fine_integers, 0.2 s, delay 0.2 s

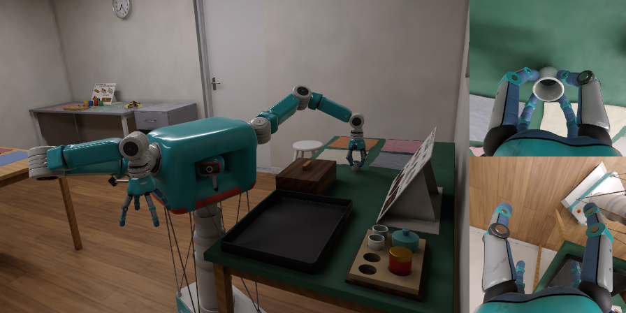R 305 -374 179, 0 0 -100, 0 100 0, 126, tips 0 -73 123, 72 0 123, 0 72 123, -72 0 123. L 236 732 41, 2 -1 -100, -28 -96 0, 41, tips 0 28 123, 27 0 124, 0 -27 123, -29 0 123. Base. Camera 1260 -697 635, -79 54 -29, 59 81 -8
30549,-37388,17871,2,-31405,3,12610,0,-7259,12320,7243,0,12326,0,7238,12328,-7240,0,12327,23621,73192,4092,31064,-4390,281,4098,0,2752,12316,2673,0,12364,0,-2686,12347,-2891,0,12302,0,0,0

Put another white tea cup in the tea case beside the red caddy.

30549,-37386,17869,3,-31391,2,12610,0,-7253,12323,7235,0,12329,0,7235,12329,-7235,0,12329,23621,73195,4082,31063,-4390,280,2333,0,1377,11795,532,0,11451,0,-645,11434,-881,0,11536,0,3,-7
